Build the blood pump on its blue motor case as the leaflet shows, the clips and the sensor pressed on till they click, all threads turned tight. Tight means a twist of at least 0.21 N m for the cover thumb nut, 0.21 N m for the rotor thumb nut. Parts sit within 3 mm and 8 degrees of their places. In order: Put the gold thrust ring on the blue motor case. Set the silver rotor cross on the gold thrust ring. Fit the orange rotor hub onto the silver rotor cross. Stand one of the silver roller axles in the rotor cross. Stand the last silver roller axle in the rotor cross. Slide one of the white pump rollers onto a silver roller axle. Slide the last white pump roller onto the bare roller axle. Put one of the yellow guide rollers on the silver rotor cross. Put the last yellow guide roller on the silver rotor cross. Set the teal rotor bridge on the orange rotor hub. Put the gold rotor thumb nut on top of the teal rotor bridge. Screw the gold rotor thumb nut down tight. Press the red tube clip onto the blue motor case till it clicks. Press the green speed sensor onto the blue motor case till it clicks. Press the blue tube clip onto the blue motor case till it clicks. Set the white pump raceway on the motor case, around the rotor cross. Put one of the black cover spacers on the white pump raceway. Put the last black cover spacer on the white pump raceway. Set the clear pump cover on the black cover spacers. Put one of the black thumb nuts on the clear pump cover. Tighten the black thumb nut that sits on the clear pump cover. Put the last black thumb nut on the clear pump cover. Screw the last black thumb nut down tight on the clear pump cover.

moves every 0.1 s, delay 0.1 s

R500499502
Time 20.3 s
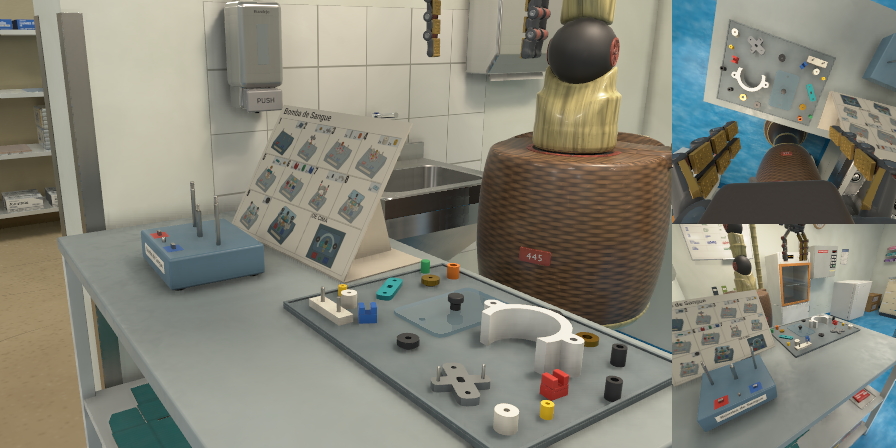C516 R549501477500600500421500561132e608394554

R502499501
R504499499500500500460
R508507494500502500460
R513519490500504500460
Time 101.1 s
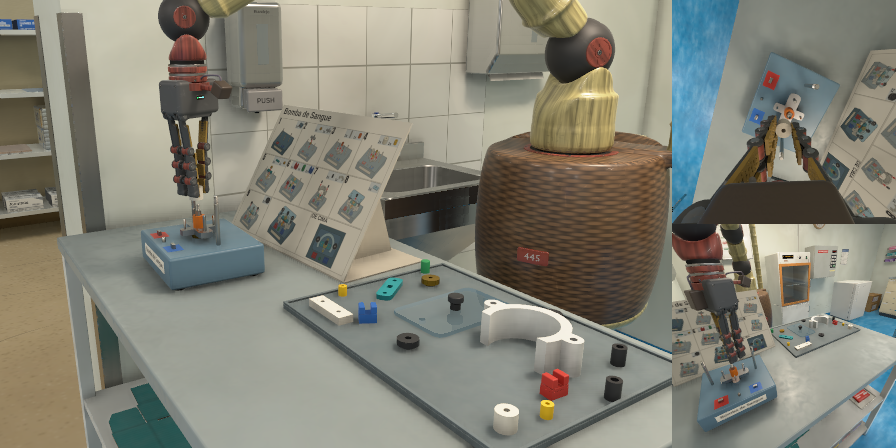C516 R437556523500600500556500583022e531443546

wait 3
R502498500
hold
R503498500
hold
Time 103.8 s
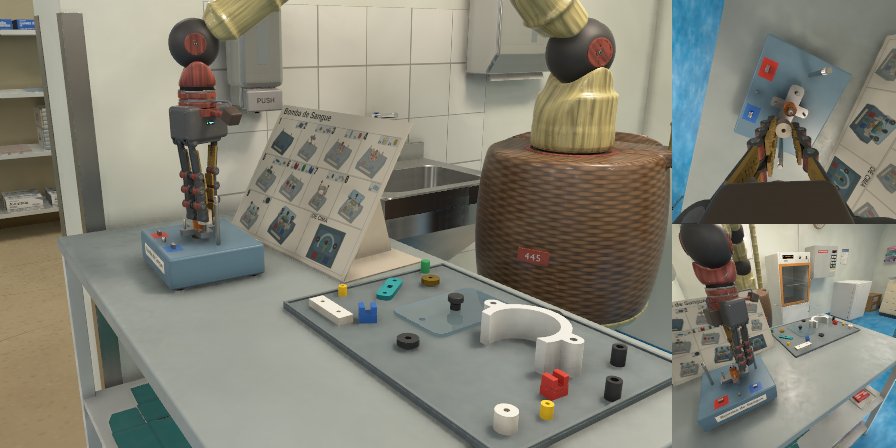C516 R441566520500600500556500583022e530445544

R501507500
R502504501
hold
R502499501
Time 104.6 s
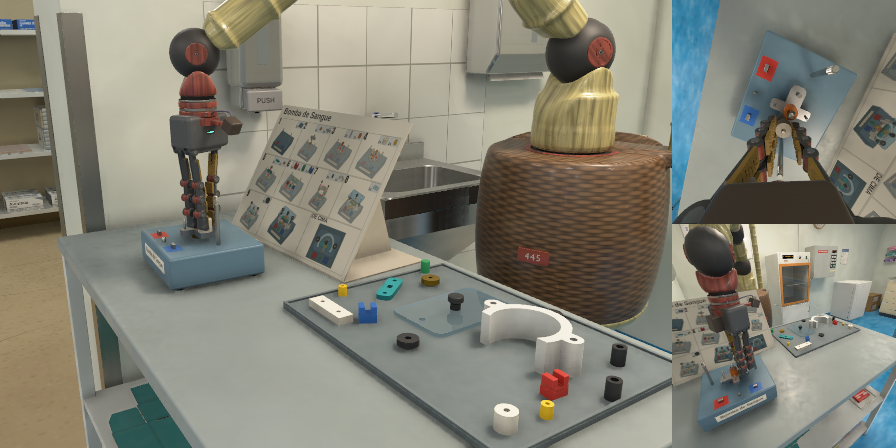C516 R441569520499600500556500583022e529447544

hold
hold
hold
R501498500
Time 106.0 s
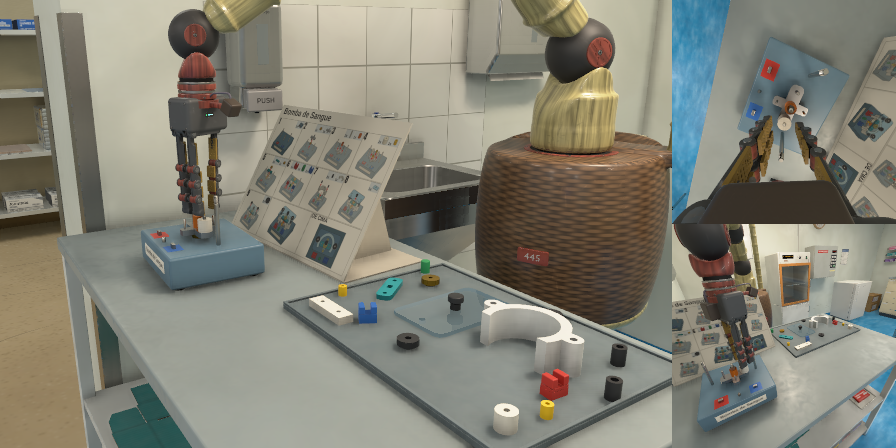C516 R440560520499600499556501583036e532442545

R524476472501496500500
R532486462500495500500
R537497458500494499500
R537502457500493499500
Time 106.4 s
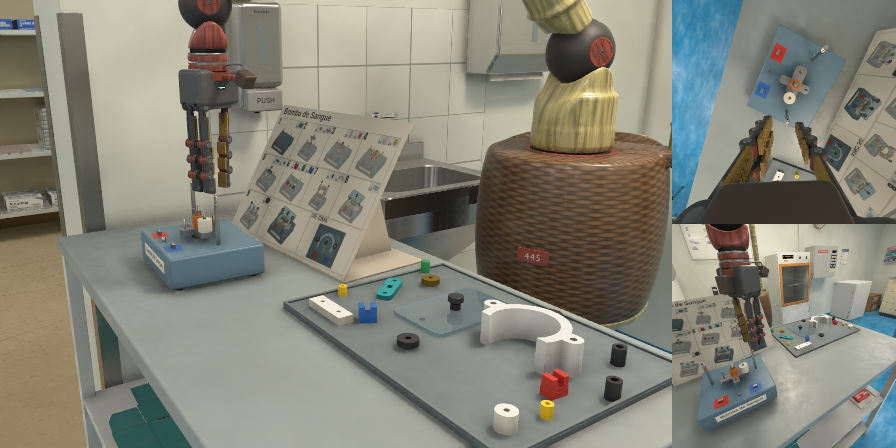C516 R449550510499600500552501585037e539434541

R537506457500493499500
R537507457500493500500
R537508457499493500500
R538509457499493500500
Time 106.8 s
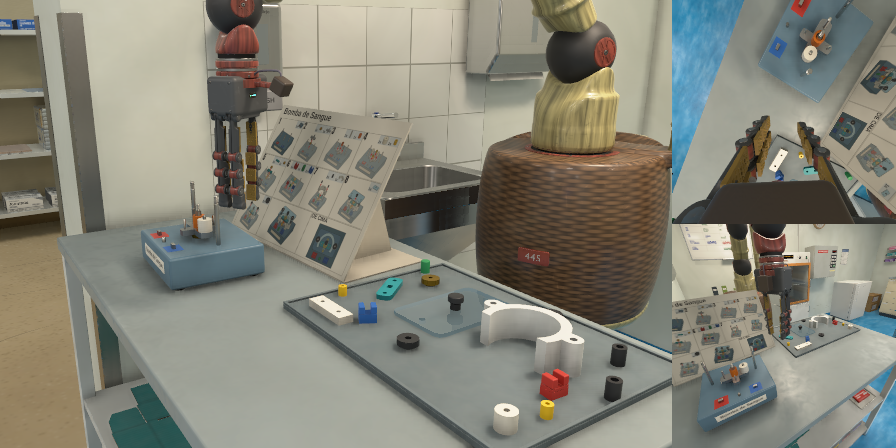C516 R464553492499600500544500590043e546431532

R537508457499493500500
R537508457500493500500
R537509458500493499500
R537509457500494499500
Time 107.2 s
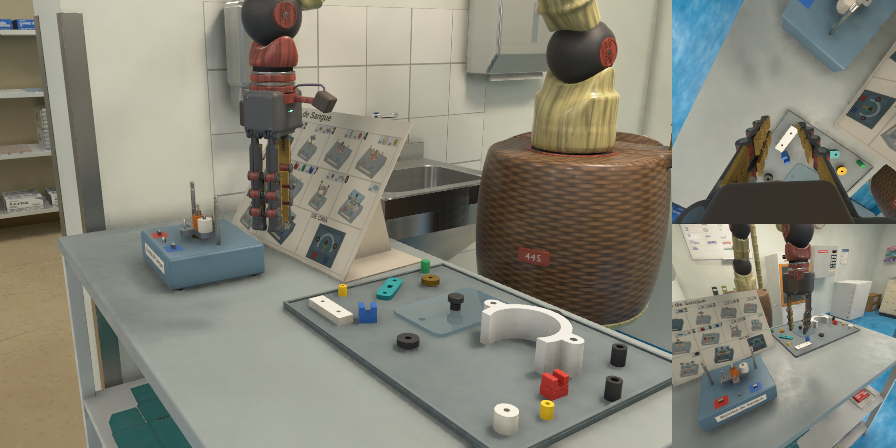C516 R478557474499600500534500594043e553431524

R537508457499494500500
R537508457499493500500
R537508458499493500500
R537508457499493500500
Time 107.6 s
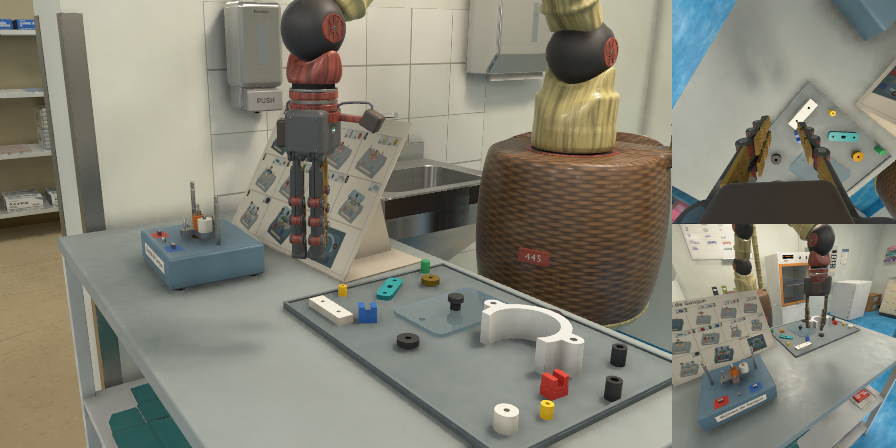C516 R493561456499600500525500597043e559433514

R537509457499493500500
R537509457500493499500
R536509458500493499500
R535508457499493500500
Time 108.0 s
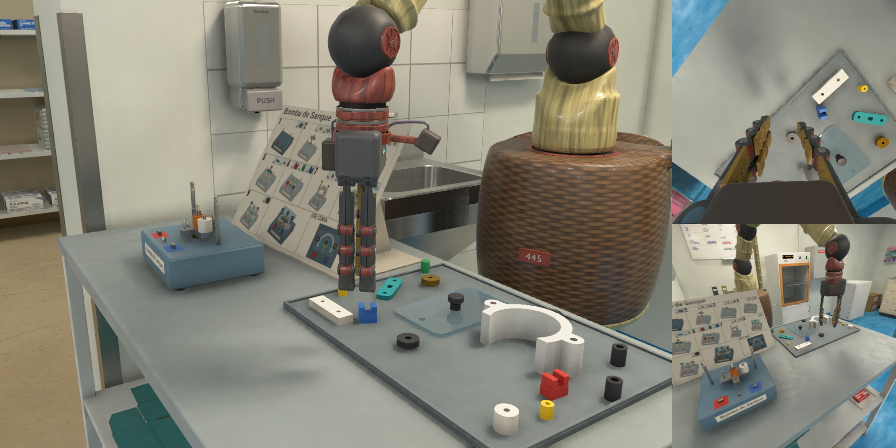C516 R508566438499600501516499599043e565436504

R536508458499493500500
R536508458499493500500
R536509459499493499500
R535510459499493499500
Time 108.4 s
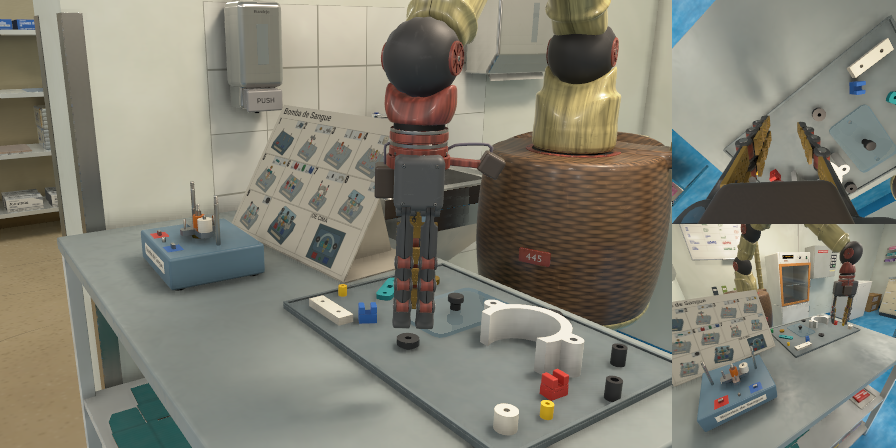C516 R523569420499600501506499600043e571442494

R533509460499494500500
R532509462499495500500
R527509469499496500500
R521508476
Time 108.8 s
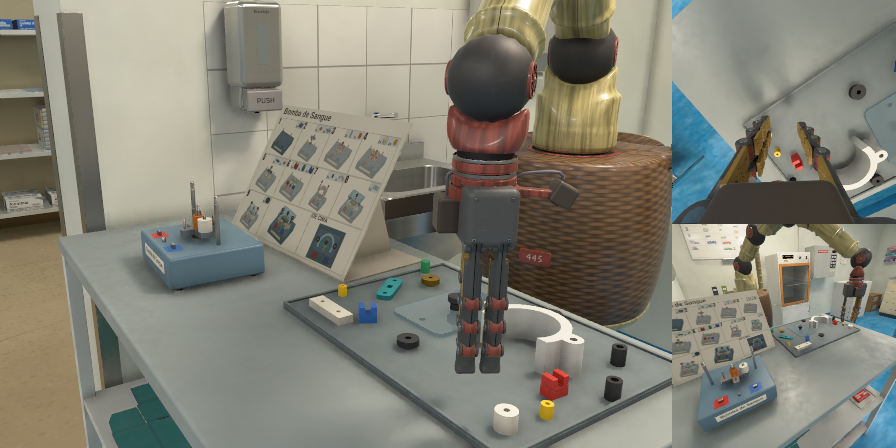C516 R537574403499600501497499600043e578450484

R513507485499499500500
R508506493
R503504498
R501502501
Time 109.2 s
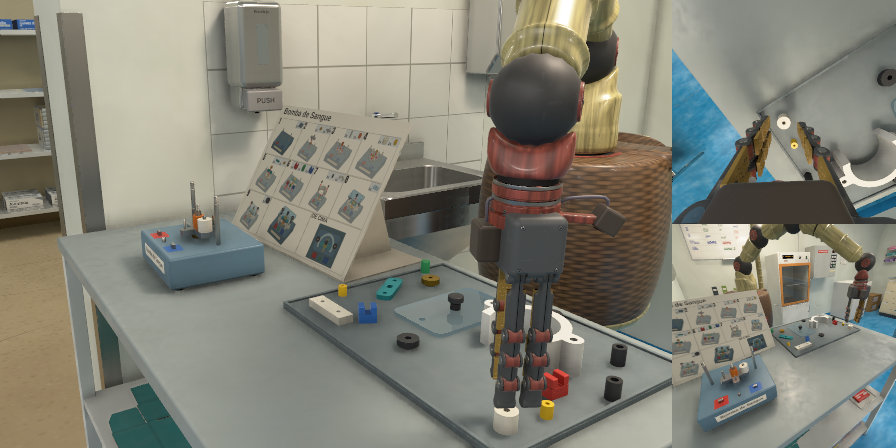C516 R543578395499600501495499600043e581456479

R500501501
R500499501
hold
hold
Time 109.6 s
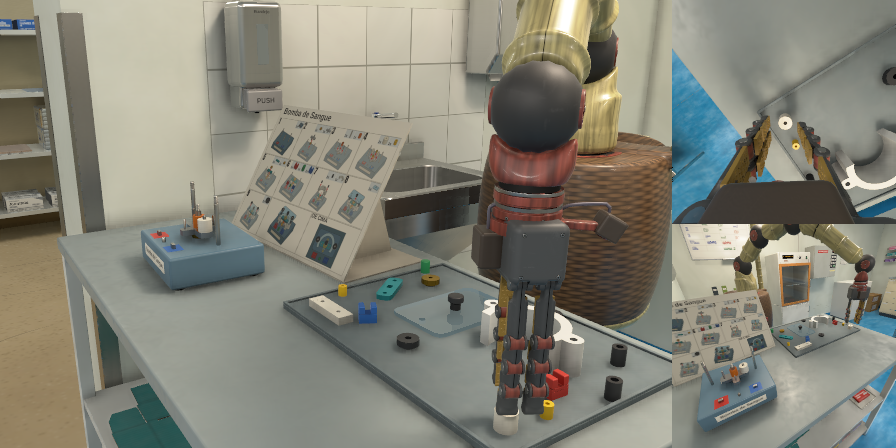C516 R544579395499600500495500600043e581456478

hold
R500498502
R499498503
R498498504
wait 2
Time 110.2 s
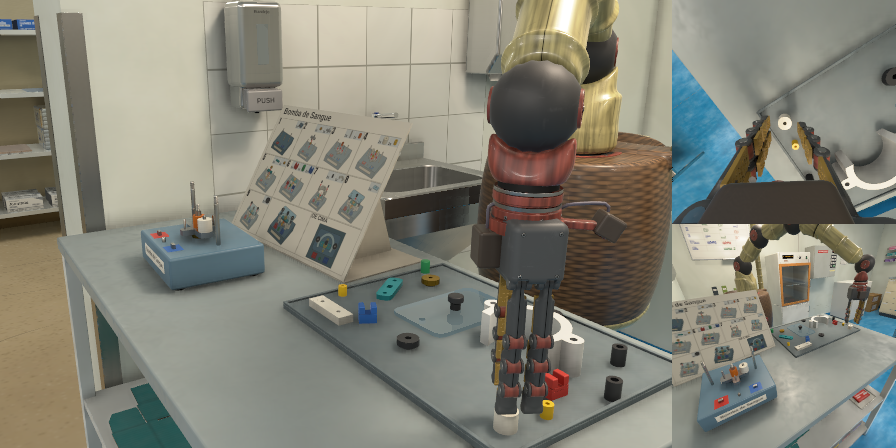C516 R543579395499600500495500600043e581456479

hold
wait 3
R500504502
R500511502
R500515502
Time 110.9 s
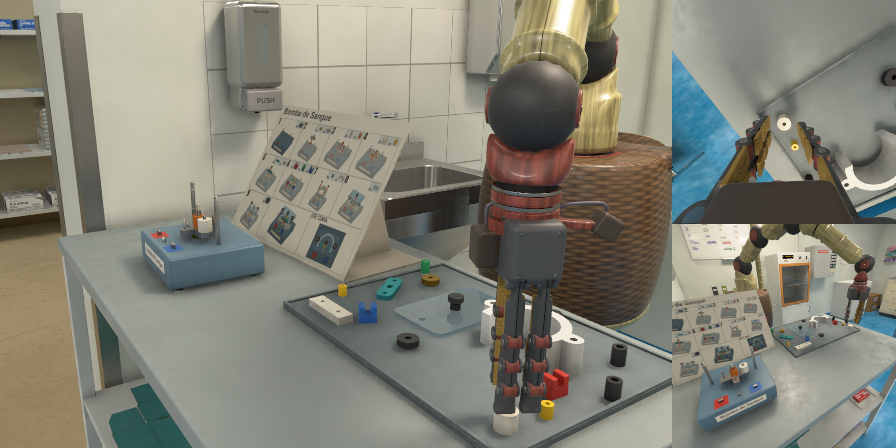C516 R543580395499600500495500600043e581456479

R500514501
R500510501
R500505502
hold
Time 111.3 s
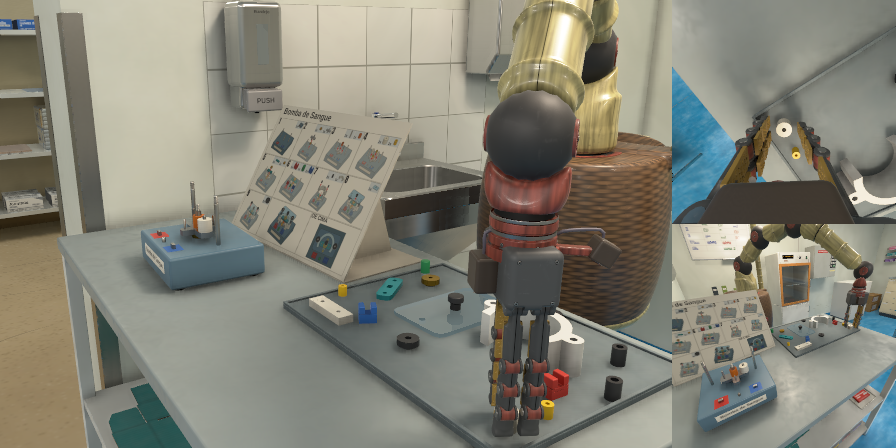C516 R543586395499600500495499600043e580461477

R500498502
hold
R500498501499500499469
R500498501
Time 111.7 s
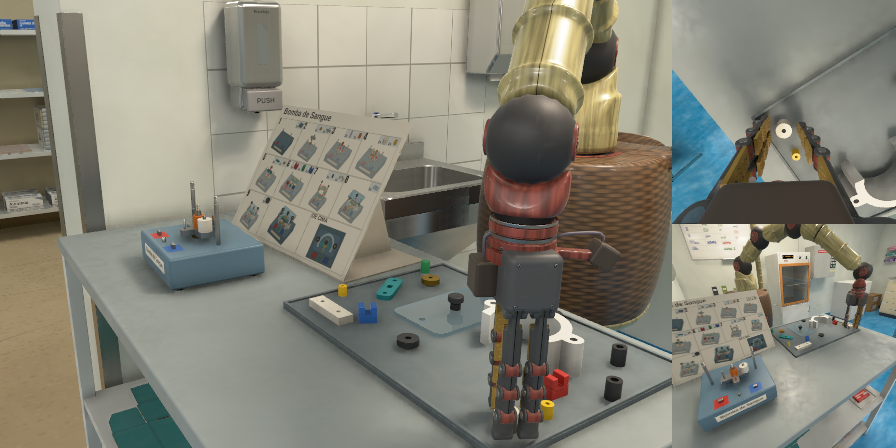C516 R543587395499600500495500600043e580461477

R500498502500500500500
R500498502
hold
hold
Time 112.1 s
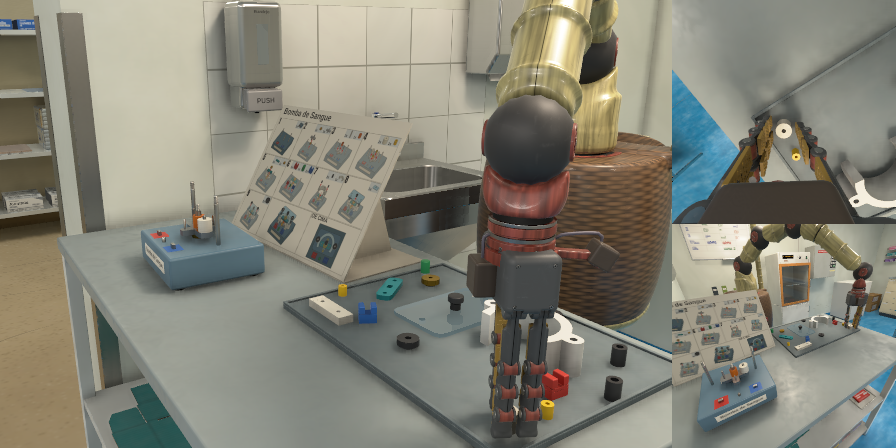C516 R543587395500600500495500600033e580461477

hold
hold
hold
hold
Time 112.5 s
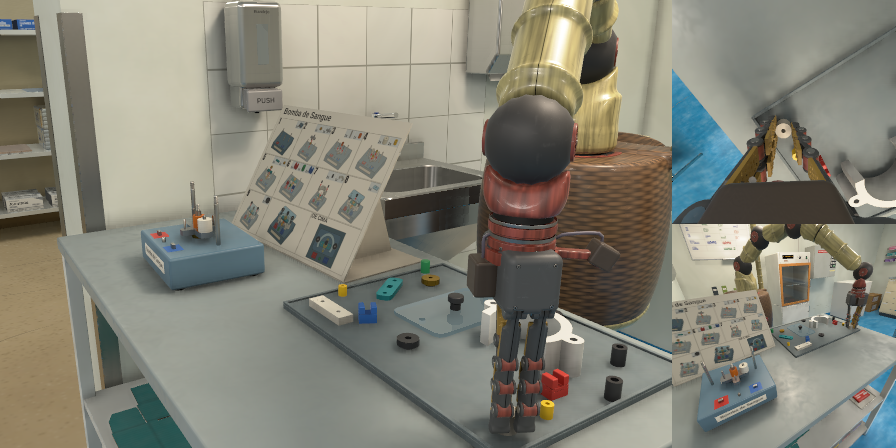C516 R543587395500600500495500600022e580461477

hold
hold
R499492502
R497485504
R490478513500501500500
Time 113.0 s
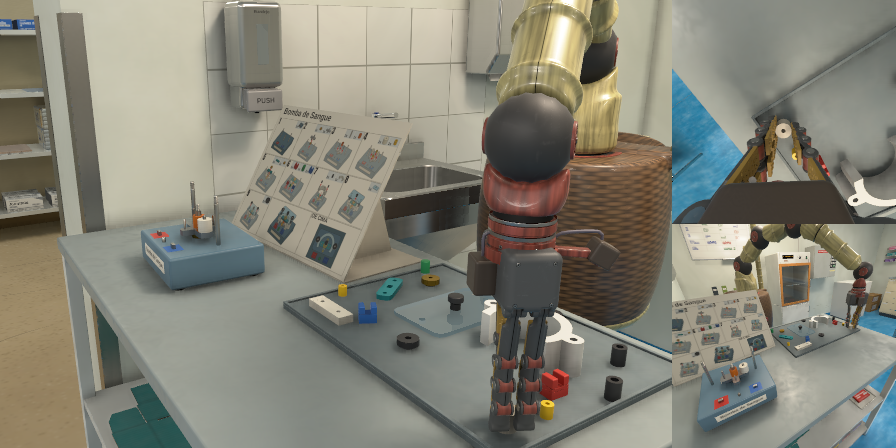C516 R543586395500600500495500600022e580460477

R483476525500503500500
R474477537500507499500
R468479542500510499500
R465483546501511500500
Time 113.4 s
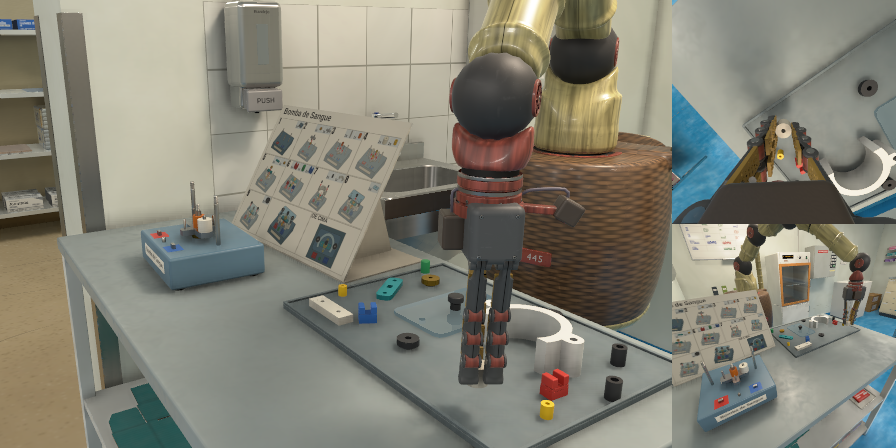C516 R535577406500600499501501600022e577451484

R465484545501511500500
R465485545501512500500
R465486546501512500500
R465486546501512500500
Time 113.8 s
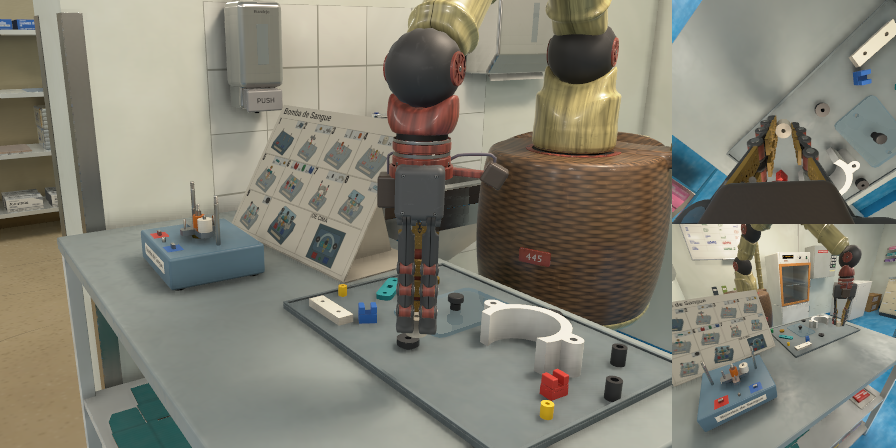C516 R521571424500600499518501598022e570442495

R465485546500512500500
R465486546501512500500
R465486546501512501500
R465486546501512501500
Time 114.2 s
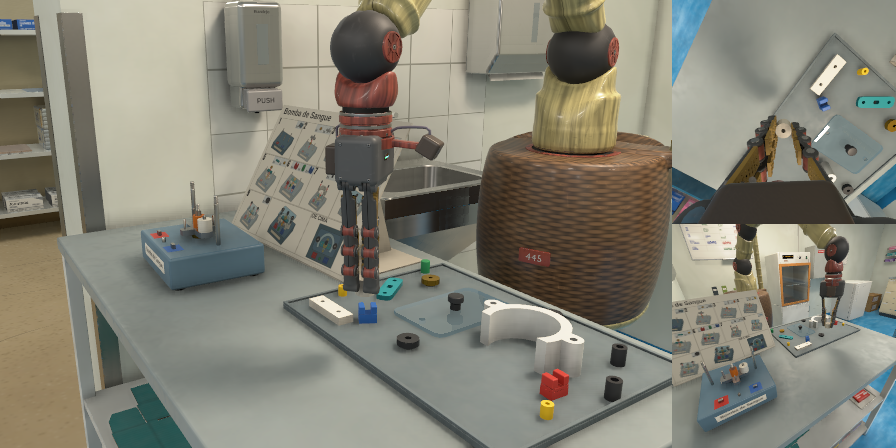C516 R508567440500600499532501595022e564436505

R465485546500512500500
R465486546500512500500
R465486546501512500500
R465486546501512500500
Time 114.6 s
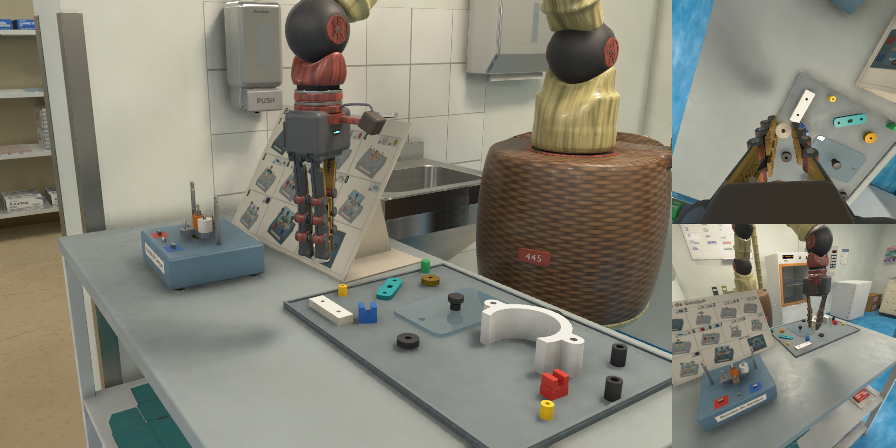C516 R491561461500600499550501587022e559432516

R465485545501512501500
R466485545501512501500
R467486545501512501500
R466486544500512500500
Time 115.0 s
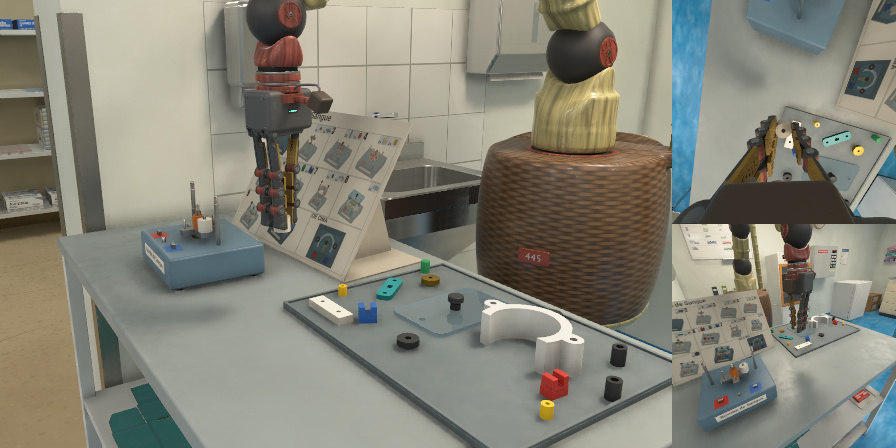C516 R477556479500600500564500577022e553430526

R466485544500512500500
R466485545501512500500
R467486545501512501500
R467486545501512501500
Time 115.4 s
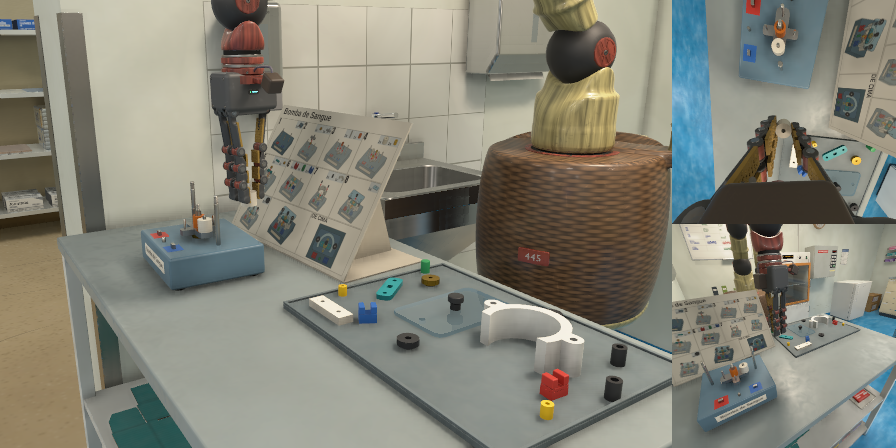C516 R464551495500600499575500567022e547430535

R466485544500512501500
R466486545500512500500
R467488545501512500500
R466490545501512501500
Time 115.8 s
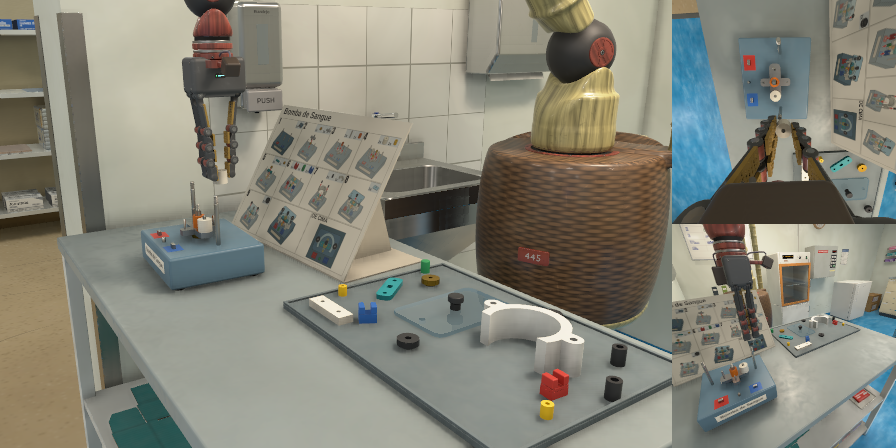C516 R448545516500600499586500551022e540432543

R467495543501511501500
R472503539500509501500
R478512532500507501500
R485520520
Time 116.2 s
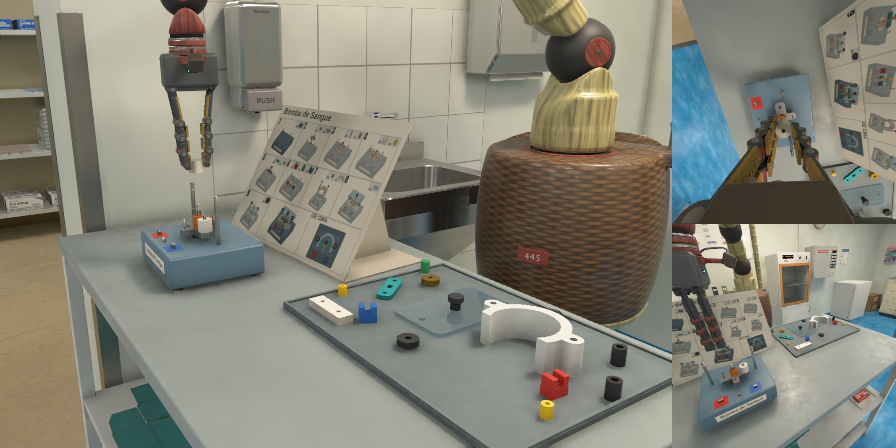C516 R436545531501600500592500539022e532438551

R493524510
R499522503501500501500
R502515501
R502507500
